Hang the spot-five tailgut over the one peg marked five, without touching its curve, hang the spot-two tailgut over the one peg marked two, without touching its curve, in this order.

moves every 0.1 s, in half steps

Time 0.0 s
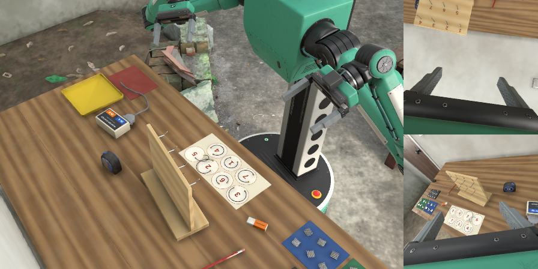C546 R472678524488553416409528530110e448714629 L552664424417543465541503409110e647718429

R501498504 L501498504500500500460
L496504508500506500460
L490514513500514497460
R501498502 L476532518504524495460
L460554521507536492460
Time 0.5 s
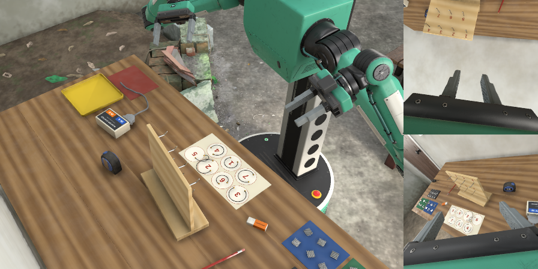C546 R472678524488553416409528531110e448714629 L548669427414546476529504404030e647720430

L447574526507548490478
L437590533506556488500
L435598540506558488500e505506506
L434602546504556489500
L437602549498552491500
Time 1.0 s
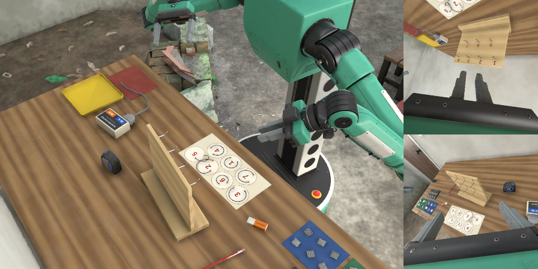C546 R472678524488553416409528531110e448714629 L531694435419555520481508402019e648724432

L435602553495548494500
L439602555494542495500
L446604557492538496500
L451606558490536497500
L456608557490536500500
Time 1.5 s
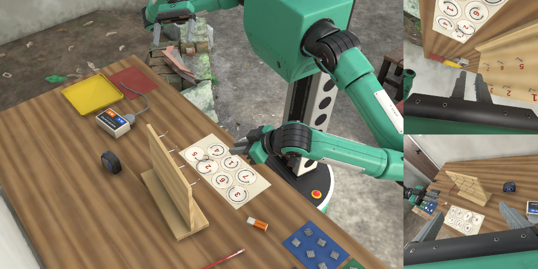C546 R472678524488553416409528531110e448713629 L517719447432560542450505413019e642719427

L456608554490536500500
L453608557489536499500e422560500
L455596553489534496500e415568508
L461580545491530495500
L472558532491524495500
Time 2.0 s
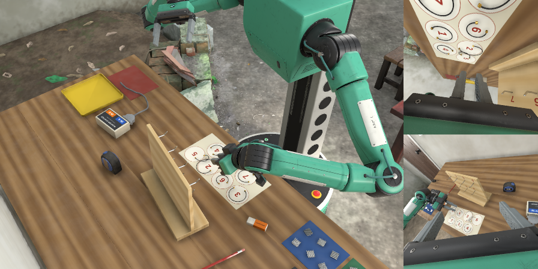C546 R472678524488553416409528531110e448713629 L506746459449566555427500432019e624732427

L481540522494516495500
L490522513496510495500
L498508507499504498500
hold
hold
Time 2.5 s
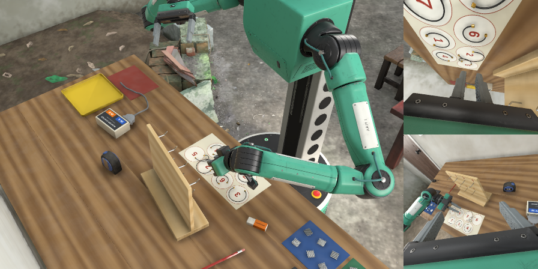C546 R472678524488553416409528531110e448713629 L503752462456569557421500439019e618735428

hold
hold
hold
L502496503
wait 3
L493502510
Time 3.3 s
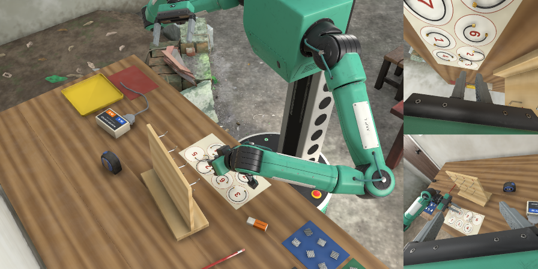C546 R472678524488553416409528531110e448714629 L503752463456569557421500439019e618735428

L483508521
L471516535
L463520547498502501500
L459526555
L459528552500502500500
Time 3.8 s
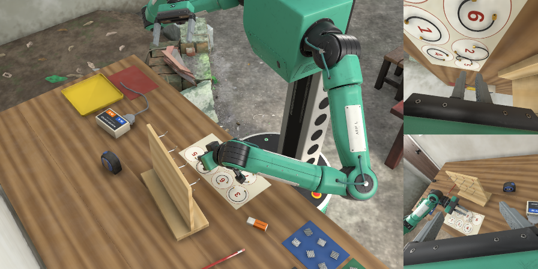C546 R472678524488553416409528531110e448713629 L494758473456569558420500440019e609742431

L464528545500502500500
L469526539
L478520530
L486514518
L495508509
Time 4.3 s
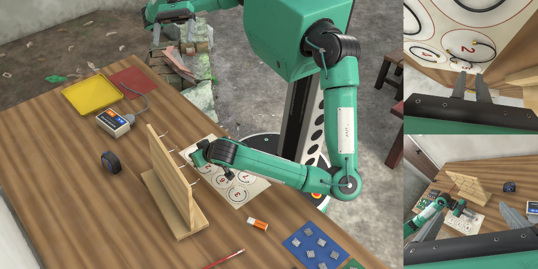C546 R472678524488553416409528531110e448713629 L488763480457569558420500440019e601747435

hold
hold
hold
L501500502500502500497
L501504502
L500508503500500500497
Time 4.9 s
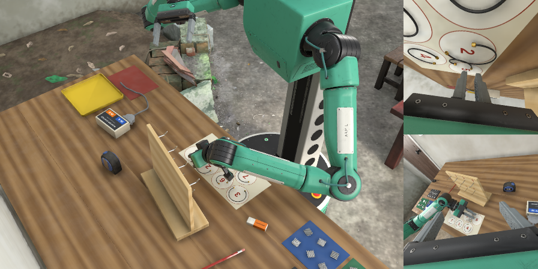C546 R472678524488553416409528531110e448713629 L487764481457569558419500441013e600748436

L501508504
L502508503
L501506502
L501504502e498508507
L502504503
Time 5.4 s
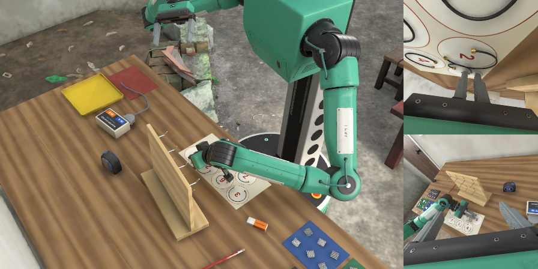C546 R472678524488553416409528531110e448713629 L487767481457569558420500441013e601749437

L502504503
L501498502
hold
hold
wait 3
L501498502500500500497
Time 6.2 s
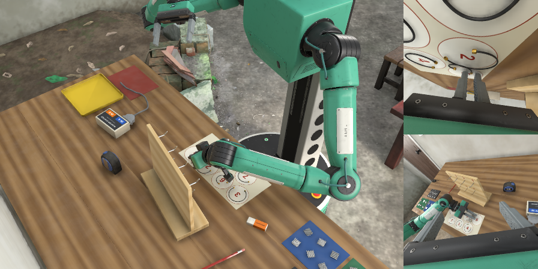C546 R472678524488553416409528531110e448714629 L487767481457569558420500441013e601749437

hold
L501498502500500500497
hold
L502498499498500501497
hold
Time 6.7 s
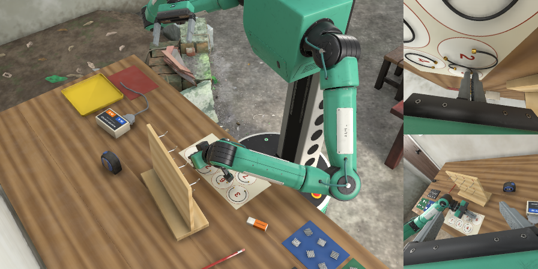C546 R472678524488553416409528531110e448713629 L487766481457569558420499441004e601749437

L501498502500500500500
L499496511500500500506
L497490520
L499482516496504501500
L502474509493508500500
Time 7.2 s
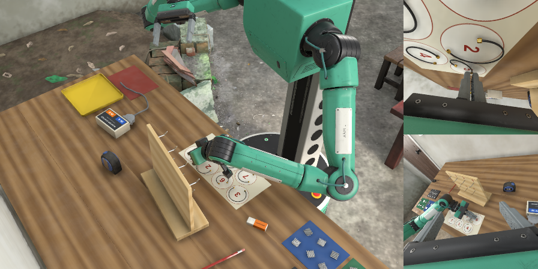C546 R472678524488553416409528531110e448714629 L487765483457570558419499441004e599749437

L503466500484516499500
L502462493477524500500
L503458488473526501500
L505460484472526499500
L505464484474524500500
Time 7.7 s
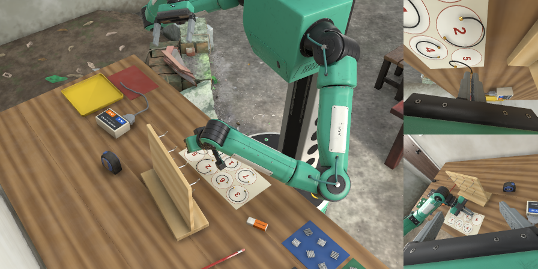C546 R472678524488553416409528531110e448714629 L487755481469582548409488461004e590742431

L505472486480520500500
L502482493
L500492497497504500500
hold
hold
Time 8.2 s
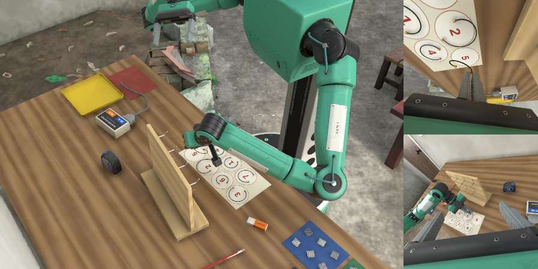C546 R472678524488553416409528531110e448713629 L488752479473585545406486469004e585738429

hold
L505492496493506500500
L506484488486512501500
L509472478474520500500
L511466471467528500500
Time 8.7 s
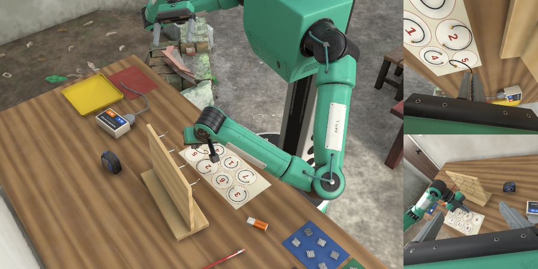C546 R472678524488553416409528531110e448713629 L489748476477590536403483481004e583734427

L513464465464534500500
L515466461463534498500
L518468458463532498500
L521470459462534499500e490436470
L524476456462534499500e501420462
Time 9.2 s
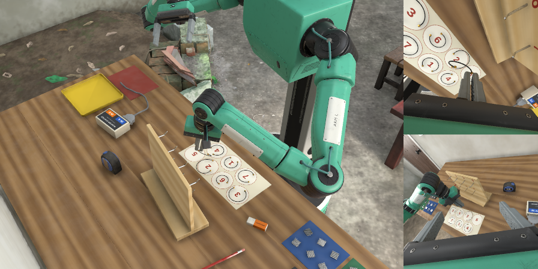C546 R472678524488553416409528531110e448713629 L493740465486598510403484517004e577721420

L527482454464532500500e510428467
L529492452464532500500
L530498454464532500500
L531506456463534498500
L529512455463532498500
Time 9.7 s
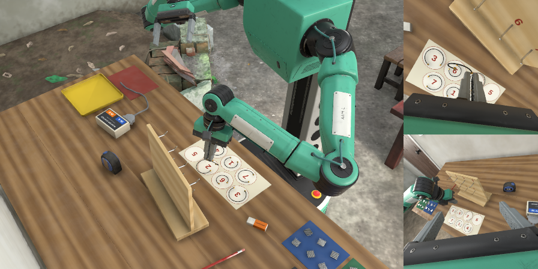C546 R472678524488553416409528530110e448714629 L500739454486598485411495546004e583709414

L521516456463532501500
L513520455463532501500
L500524457464534500500
L488524459463534498500
L478524461462532499500
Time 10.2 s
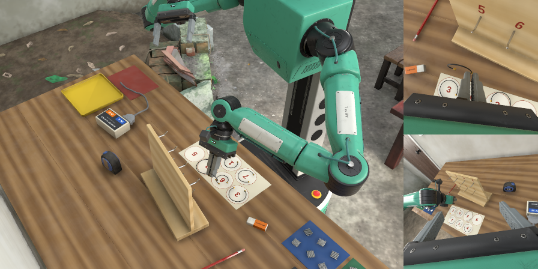C546 R472678524488553416409528531110e448714629 L501746441478587456431518570004e589706412

L472522466463530501500
L472518474470528500500
L475512481476524501500
L481508489483516501500
L488504494487510500500
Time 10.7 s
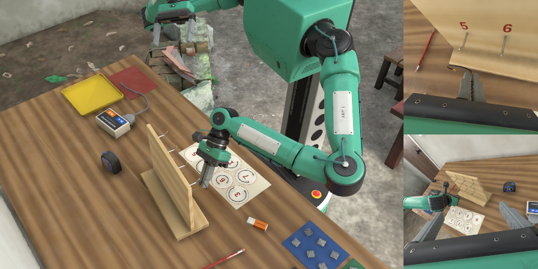C546 R472678524488553416409528531110e448714629 L495750434468575443446535577004e588707413

L493500498493506500500
hold
hold
hold
L497498500
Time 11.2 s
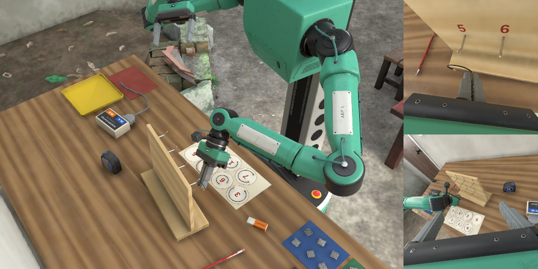C546 R472678524488553416409528531110e448714629 L494750434466574442448537577004e587707413

L491496495
L485494491
L483494488
L480496487
L481498489
